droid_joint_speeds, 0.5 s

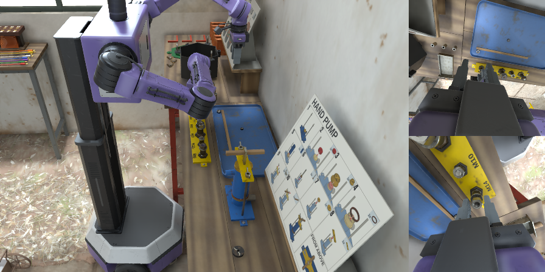R joints 66 1 86 95 -80 -107 -125, 326 113 70, -1 -1 -100, -96 27 1, 31. L joints 115 48 70 106 -43 -101 91, 486 187 270, 0 0 -100, 9 -100 0, 36. Torso joints 808. Base. Camera 339 -1198 931, 1 79 -62, 100 0 2

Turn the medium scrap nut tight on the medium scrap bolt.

[0.00, 0.00, 0.00, 0.00, 0.00, 0.00, -0.42, 0.98, 0.00, 0.00, 0.00, 0.00, 0.00, 0.00, 0.00, 0.61, 0.000, 0.000, 0.000, 0.000]
